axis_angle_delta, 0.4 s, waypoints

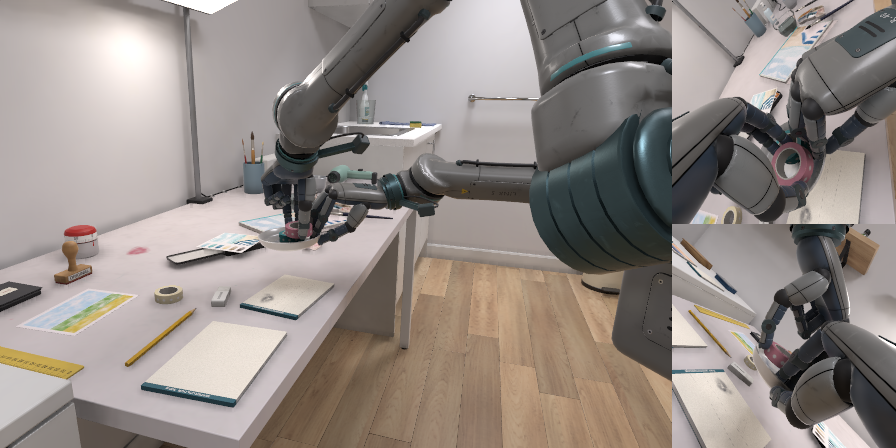R 583 263 102, 13 57 -81, 11 80 58, 0, tips 16 43 120, 20 57 122, 4 54 123, -12 57 119, -28 54 107. L 576 305 127, 4 -1 -100, -100 2 -4, 39, tips 16 -22 122, 24 -76 123, 6 -75 123, -8 -29 64, -17 -31 57. Camera -156 503 340, 91 -33 -27, -34 -94 1

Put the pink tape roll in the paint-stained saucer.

right position: 0.0 0.0 0.1; rotation: 0.85 -0.52 -0.02 0.2; thumb: 0.0 2.0 -1.0; index: 0.0 -1.2 -0.4; middle: 0.0 -0.8 -0.4; ring: 0.0 -0.2 -0.1; little: 0.0 0.0 0.0
left position: 0.0 -0.3 -1.2; rotation: -0.90 0.11 -0.42 0.1; gripper: 3.8; thumb: 0.0 0.1 0.0; index: 0.0 -0.1 0.0; middle: 0.0 -0.1 0.0; ring: 0.0 0.1 0.0; little: 0.0 0.0 -0.1
